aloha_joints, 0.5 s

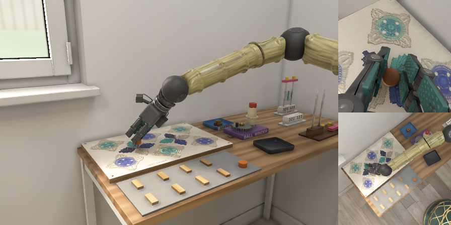R joints 108 33 63 95 64 50 68, 942 -100 71, 65 8 -75, 14 -99 1, 27. Torso joints 510. Base. Camera 388 571 390, 51 -82 -27, -85 -53 0
[1.886, 0.582, 1.099, 1.661, 1.118, 0.875, 1.192, 0.24, 0.510, 0.000, 0.000, 0.000]

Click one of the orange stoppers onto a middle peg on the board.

[1.873, 0.577, 1.093, 1.652, 1.112, 0.868, 1.194, 0.13, 0.510, 0.000, 0.000, 0.000]
